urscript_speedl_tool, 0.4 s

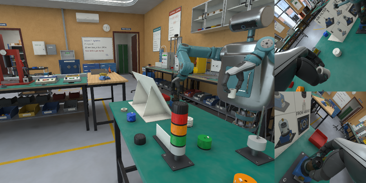R 280 280 1054, 0 100 0, -25 0 97, 52, tips 15 13 125, 24 80 125, 6 80 125. L 450 173 681, 0 100 0, 100 0 -4, 21, tips 15 -29 124, 22 -63 124, 3 -67 125. Base. Camera 398, 0 25 97, 100 2 0

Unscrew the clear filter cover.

speedl(in_tool([0.002, -0.001, 0.002, -0.01, 0.00, -0.21]), a=5) # right
rq_move(165) # right
set_thumb([0.007, 0.081, -0.022]) # right
set_index([-0.004, -0.028, -0.007]) # right
set_middle([0.000, -0.024, -0.012]) # right
speedl(in_tool([0.000, 0.000, 0.000, 0.00, 0.00, 0.00]), a=5) # left
rq_move(238) # left
set_thumb([0.000, 0.000, 0.000]) # left
set_index([0.000, 0.000, 0.000]) # left
set_middle([0.000, 0.000, 0.000]) # left
set_base([0.000, 0.000, 0.000])
